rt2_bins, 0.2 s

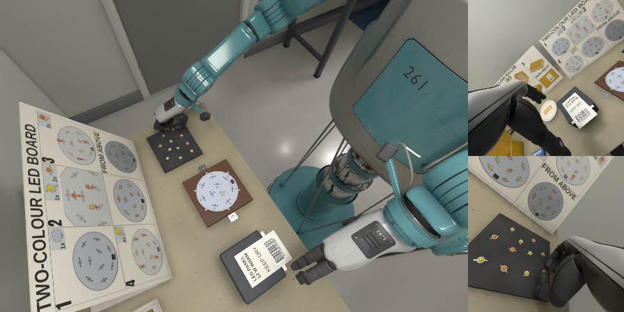R 482 -414 802, 0 0 -100, 93 -36 0, 4, tips 18 33 106, 18 61 107, 7 43 74. L 397 100 1047, 0 0 -100, -100 0 0, 96, tips 15 12 123, 21 -106 124, 4 -106 125. Base. Camera 570 44 1484, -27 -36 -89, -85 53 4

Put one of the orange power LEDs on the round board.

0 128 128 128 128 128 128 252 128 131 129 128 125 129 128 128 128 128 128 128 128 128 128 0 128 128 128 128 128 128 128 128 128 128 128 128
